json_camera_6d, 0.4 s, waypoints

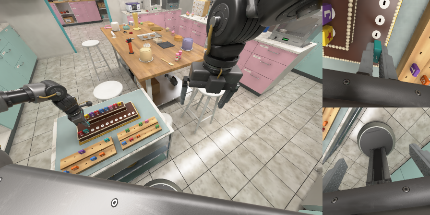R 129 -18 345, 0 64 77, 99 10 -9, 110. L -490 107 705, 0 64 77, 51 66 -55, 11. Camera 752, 0 -64 -77
{"right": {"position": [0.129, -0.018, 0.345], "rotation": [0.135, -0.759, 0.637, 0.991, 0.103, -0.086], "gripper": 0.110}, "left": {"position": [-0.490, 0.107, 0.705], "rotation": [0.860, -0.388, 0.331, 0.510, 0.659, -0.552], "gripper": 0.011}}

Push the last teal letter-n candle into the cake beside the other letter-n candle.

{"right": {"position": [0.129, -0.018, 0.346], "rotation": [0.135, -0.759, 0.637, 0.991, 0.103, -0.086], "gripper": 0.110}, "left": {"position": [-0.490, 0.121, 0.721], "rotation": [0.861, -0.392, 0.324, 0.508, 0.661, -0.551], "gripper": 0.000}}
